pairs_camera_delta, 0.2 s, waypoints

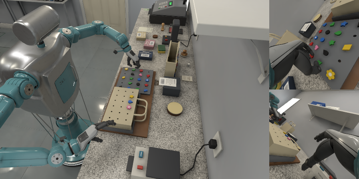R -132 197 790, 66 14 74, 52 -80 -30, 96, tips 15 -12 123, 21 106 124, 4 106 125. L -7 -165 1277, 0 69 72, -87 -36 34, 14, tips 17 -26 106, 17 -67 107, 7 -43 74. Base. Camera 859, 0 -70 -72

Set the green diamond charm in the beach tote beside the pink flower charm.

R: position x=+0 y=+0 z=+0 | L: position x=+1 y=-3 z=+9 rotation rx=+0.1 ry=-0.2 rz=-0.3 grip=+1 thumb thumb_x=+0 thumb_y=+0 thumb_z=+0 index index_x=+0 index_y=+0 index_z=+0 middle middle_x=+0 middle_y=+0 middle_z=+0 | base forward=+0 left=+0 turn_left=+0.0
